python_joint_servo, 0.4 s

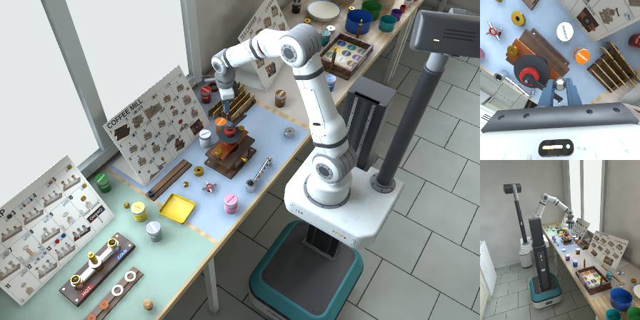R joints 98 23 109 -1 48 -55, -7 -488 226, -1 0 -100, -68 -74 0, 21. Torso joints 595. Base. Camera 944 245 1410, -51 -36 -78, -57 82 0
arm.servo_j([1.704, 0.404, 1.898, -0.011, 0.838, -0.955])
arm.gripper.move(0.021)
torso.move(0.595)
base.move(0.000, 0.000, 0.000)

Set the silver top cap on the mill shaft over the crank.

arm.servo_j([1.590, 0.311, 2.047, -0.002, 0.786, -1.047])
arm.gripper.move(0.000)
